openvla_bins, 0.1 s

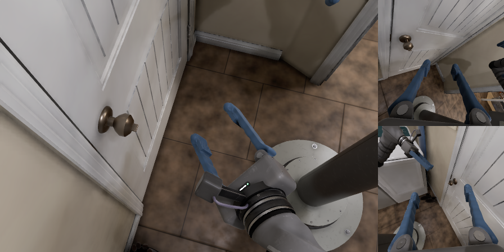R 178 -250 536, -64 73 25, -76 -65 -3, 124. L 45 5 550, -30 -61 74, 70 -66 -27, 59. Camera 1663, 1 -35 -94

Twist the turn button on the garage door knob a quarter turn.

128 128 128 128 128 128 255 120 128 137 141 130 123 102
